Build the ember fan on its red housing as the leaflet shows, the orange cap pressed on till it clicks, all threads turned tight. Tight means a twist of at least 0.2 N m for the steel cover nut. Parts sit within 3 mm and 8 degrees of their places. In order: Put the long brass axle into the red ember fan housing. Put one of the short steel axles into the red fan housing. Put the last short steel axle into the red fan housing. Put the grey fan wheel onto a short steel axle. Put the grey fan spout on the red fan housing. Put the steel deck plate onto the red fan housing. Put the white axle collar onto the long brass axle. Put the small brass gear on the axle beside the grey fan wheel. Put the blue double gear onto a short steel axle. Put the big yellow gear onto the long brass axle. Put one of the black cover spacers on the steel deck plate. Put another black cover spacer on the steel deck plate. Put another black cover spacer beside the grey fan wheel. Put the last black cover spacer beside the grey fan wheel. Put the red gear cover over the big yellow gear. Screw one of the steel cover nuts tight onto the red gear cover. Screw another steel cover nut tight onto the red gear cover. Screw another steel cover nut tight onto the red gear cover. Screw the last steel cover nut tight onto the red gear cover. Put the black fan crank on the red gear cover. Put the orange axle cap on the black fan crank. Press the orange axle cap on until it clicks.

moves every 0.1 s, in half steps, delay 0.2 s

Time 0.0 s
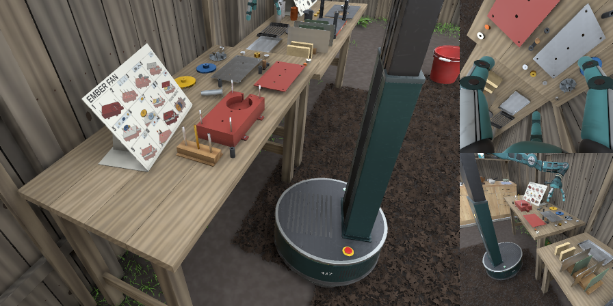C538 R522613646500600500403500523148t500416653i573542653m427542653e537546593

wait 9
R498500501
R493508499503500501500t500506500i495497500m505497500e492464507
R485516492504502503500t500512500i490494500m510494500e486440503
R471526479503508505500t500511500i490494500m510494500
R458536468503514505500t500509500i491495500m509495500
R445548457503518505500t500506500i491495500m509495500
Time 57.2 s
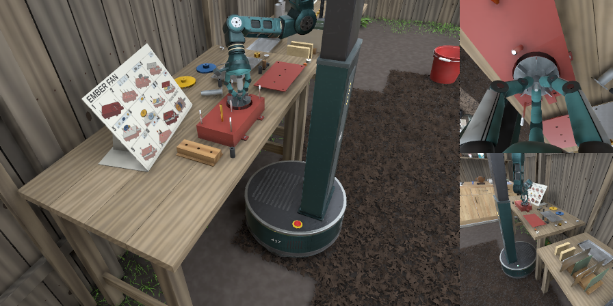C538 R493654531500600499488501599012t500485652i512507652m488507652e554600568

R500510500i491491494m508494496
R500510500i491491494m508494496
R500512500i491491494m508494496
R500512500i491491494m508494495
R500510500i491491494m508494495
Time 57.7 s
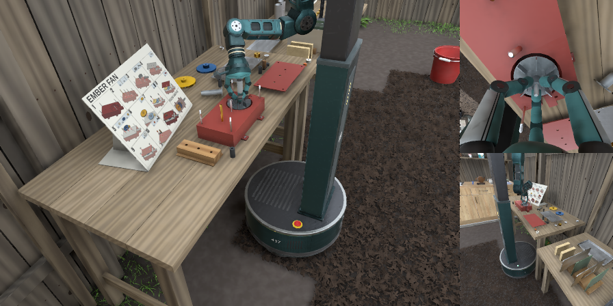C538 R493657531500600499488501599013t500485652i512507652m488507652e555600568

R500510500i491491494m508494495
R500512500i491491494m508494496
R500512500i491491494m508494496
R500510500i491491494m508494496
R500510500t500510495i491491494m508494495
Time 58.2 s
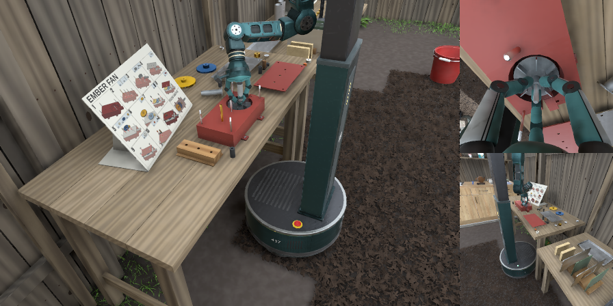C538 R493660531500600499488501599013t500485652i512507652m487507652e554600568

R500510500i491491494m508494495
R500510500i491491494m508494495
R500508500t500509496i491491494m508494496
Ri491490494m508494496
Ri491490494m508494496
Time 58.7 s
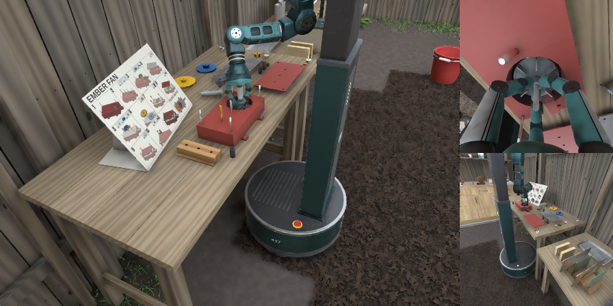C538 R493663531500600499488501599012t500486652i512507652m488507652e554600568

R500500500i491491494m508494496
Ri491491494m508494496
Rt500505498i495495497m504497498
Rt500499500i499500500m501500500
Ri501500500m499500500
Rt500499500i501501500m499501500
Rt500498500i502501500m498501500
Rt500497500i502501500m497502500
Ri503502500m496502500
Rm496502500
Ri501501500
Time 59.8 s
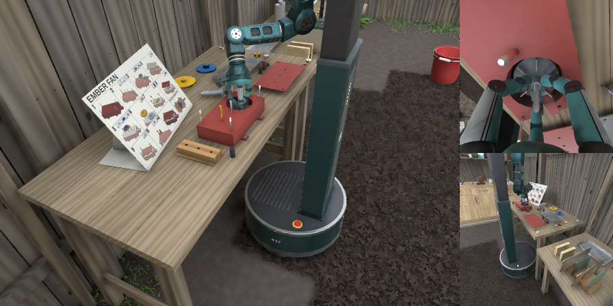C538 R493663531500600499488501599020t500481653i516509653m485509652e554600568

hold
R500496500m497502501
R500486500
R500468500
R500450500m500500501
R500430500t500495500i505503500m497502500
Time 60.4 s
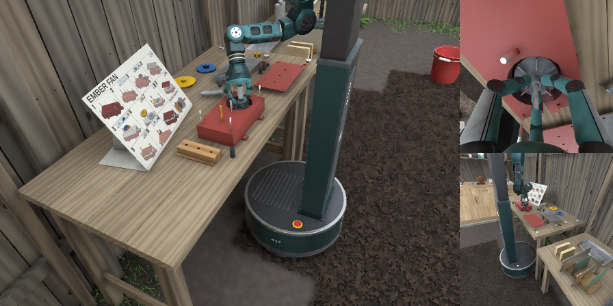C538 R493659531500600499488501599023t500481653i517510653m482511652e554600568

R497412500t500489500i510506500m492505500
R476420509t500487500i511507500m490506500
R441448522501502499500
R416478536503506497500m496502500
R409500548501506499500
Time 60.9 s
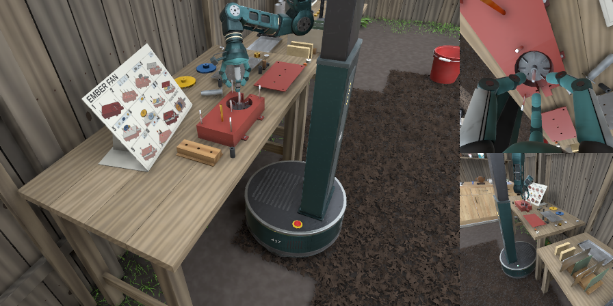C538 R488641533499600499489501599047t500468653i527516653m473516653e548600566

R417518563501506499500
R432528574501506499500
R447536581501506501500
R460544586501506501500
R467548588
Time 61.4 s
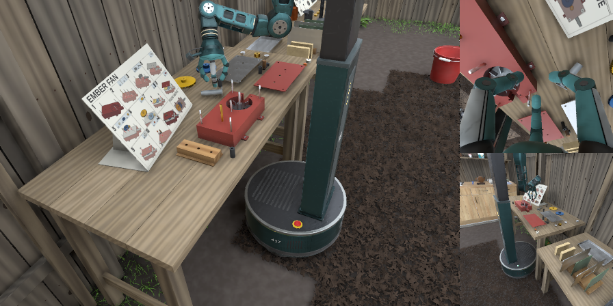C538 R468646550501600499494501600050t500467653i529517653m471517653e531600565

R469548585501504501500
R471544578501506501500
R476536566
R481526550
R489518535501502501500
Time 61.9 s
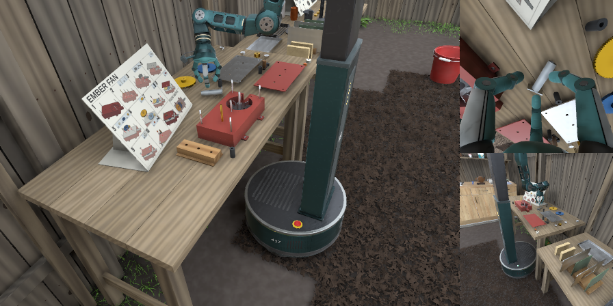C538 R460658572500600499499501600050t500467653i529517653m471517653e523598571

R495510518
hold
hold
hold
R500506500500498500500
R499514499501496499500
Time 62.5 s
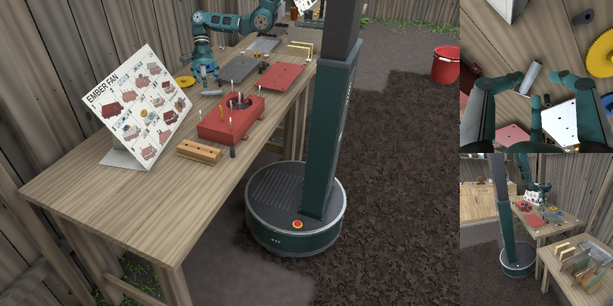C538 R458660576500600500500500600050t500467653i529517653m471517653e520597572

R500526497501494499500
R502536496500492500500
R502542496
R500540497
R500532500
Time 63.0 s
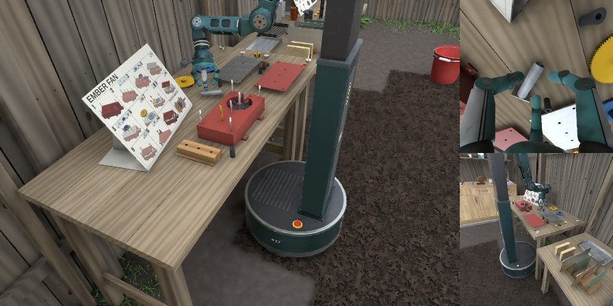C538 R458666576500600500495500600050t500467653i529517653m471517653e519597573

R499520501
R499510501
hold
R503500500
hold
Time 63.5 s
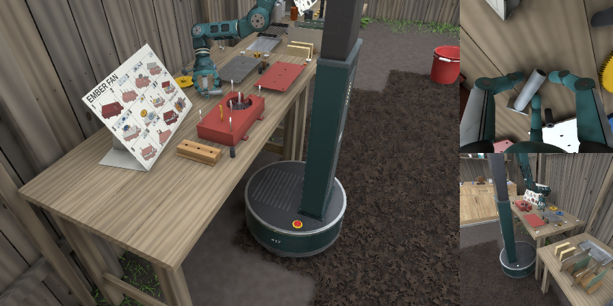C538 R458673576500600500495500600050t500467653i529517653m471517653e517596573

Rt500503500i497498500m503498500
Rt500505500i495497500m505497500
Rt500505500
Rt500505500i495497500m505497500
Rt500505500i495497500m505497500
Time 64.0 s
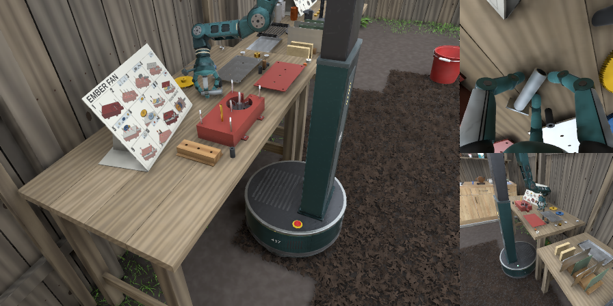C538 R458673576500600500495500600043t500470653i526515653m475515653e517596573

Rt500505500i495497500m505497500
Rt500501500i495497500m505497500
Ri500500499m506497499
Rt500500499m506496499
Rm506496499
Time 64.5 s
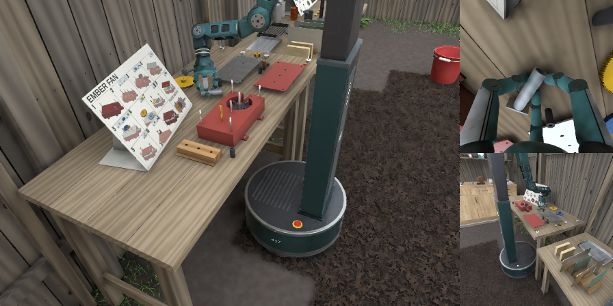C538 R458673576500600500495500600032t500474653i520512653m480512654e517596573

Rm506497499
Rt500505499i496498499m505497498
Rt500512496i489493495m511494493
Rt500517493i482490491m517490489
Rt500518492m517490489
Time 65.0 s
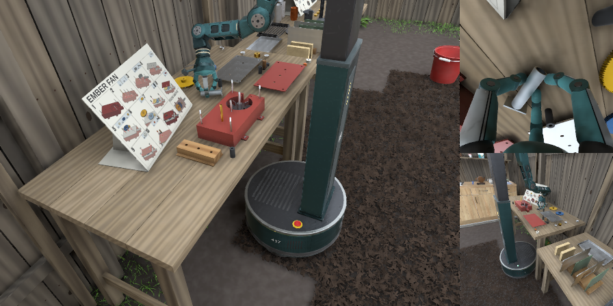C538 R458673576500600500495500600029t500473653i520511652m484509653e517596573

Rt500519492i490494495m514491492
Rt500518492i494496497m510493494
Ri495496498m509493495
Ri496495498m509492495
R500498500i496495497m508492495
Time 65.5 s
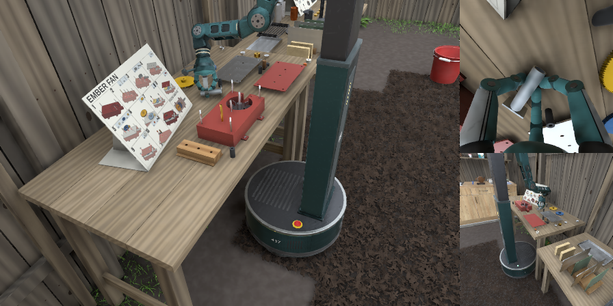C538 R458673576500600500495500600020t500472653i512507648m489506649e517596573

R500488500i496494497m508491494
R500476500500498500500t500519492i496494497m508490494
R499462499501494501500i497494498m508490495
R499454496504488504500i497493498m507489495
R502462493507478507500i497493498m507489495
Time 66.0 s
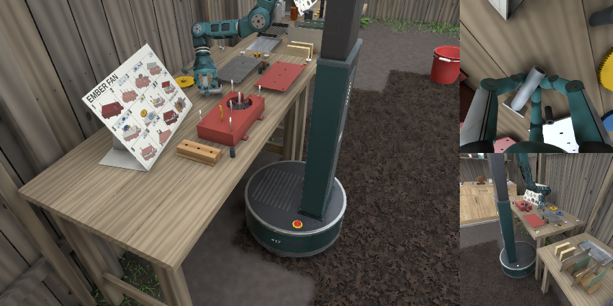C538 R458669576500600500494500600020t500472653i512507648m489506650e519597573

R503476492509470510500i497492498m507488494
R503486489511466512500i498492497m506488494
R502492487511464512500i498492497m506488494
R502496487508464512500i499492498m505488495
R502496487508464512500t500520491i499492498m505487495
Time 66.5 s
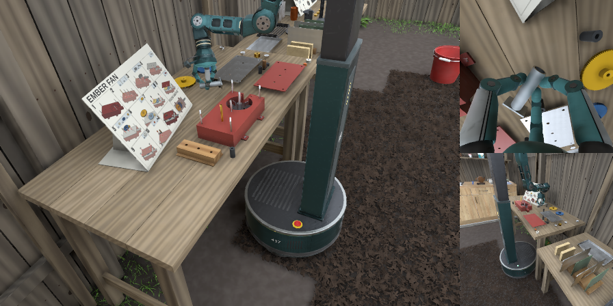C538 R458662574490599507471491595020t500472653i512507649m489506650e523598570

R503498486509464510500i500492498m505487495
R505498487509466510500i500492498m504487495
R503498486508464509500i500492498m504487495
R503498486508464509500i500491499m505487495
R503498486507464510500i501491499m505487495
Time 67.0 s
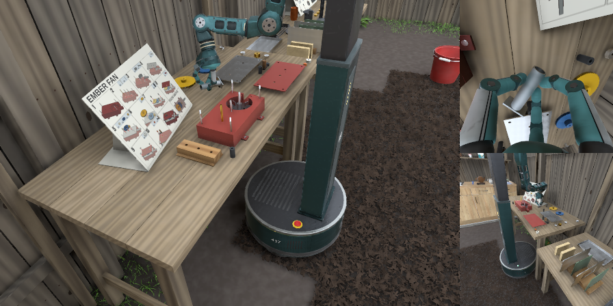C538 R459661570477597509443479579020t500473653i513507649m489506650e527599567

R506496486507464510500i501491499m505487495
R508496485508464509500i501490498m505488495
R506496486509464510500i501490498m505488495
R506496486508464509500i501490498m505488495
R506494486508464509500i501491499m505488495
